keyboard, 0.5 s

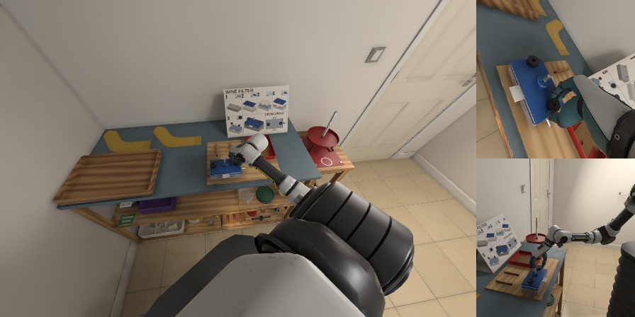R -8 647 520, 0 100 -1, -69 0 72, 23, tips 15 28 124, 25 66 125, 6 66 125, -10 40 59, -21 40 53. Base. Head -41 50. Camera 1539, 0 77 64, 100 0 0

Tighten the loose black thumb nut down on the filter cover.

> w1 e54 x15 thumb 1 -1 1 index 0 1 0 middle 0 1 0 ring 0 1 -1 little -1 2 -2
